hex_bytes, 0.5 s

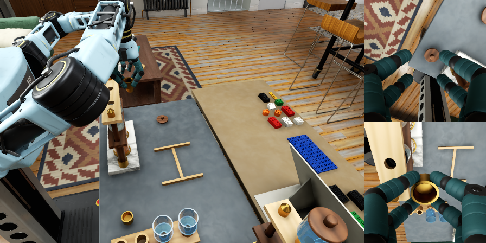R -163 376 611, 1 100 -1, 97 -1 26, 11, tips 19 -14 130, 19 13 130, -19 14 130, -19 -13 130. L -265 502 927, 0 100 0, 70 0 -72, 33, tips 18 25 131, 19 -25 131, -19 -25 131, -19 24 131. Base. Camera 731, 1 67 75, 100 -2 0

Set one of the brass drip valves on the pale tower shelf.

BF3551960800800800FEB80080080080080080080080C80C8008008008017FB801800800800B36800800800800800800800800800800800800800800800
